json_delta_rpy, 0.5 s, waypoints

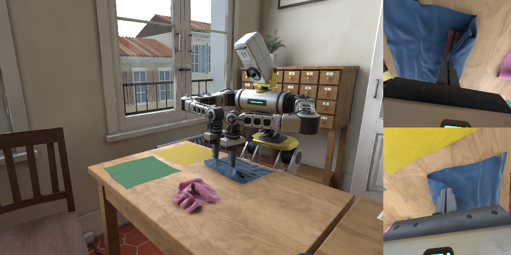R 413 -32 790, 0 0 -100, -98 19 0, 2. L 437 86 791, 0 0 -100, 98 -20 0, 2. Base. Camera 1269 690 1210, -67 -70 -24, -72 69 -1

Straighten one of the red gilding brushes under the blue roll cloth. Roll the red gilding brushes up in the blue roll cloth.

{"right": {"position": {"x": -4.3, "y": 1.3, "z": 0.0}, "rotation": {"roll": -0.1, "pitch": 0.1, "yaw": -0.1}, "grip": 0.18}, "left": {"position": {"x": -4.3, "y": 1.3, "z": 0.0}, "rotation": {"roll": 0.2, "pitch": 0.2, "yaw": 0.0}, "grip": 0.18}, "base": {"forward": -0.2, "left": 0.0, "turn_left": 0.0}}
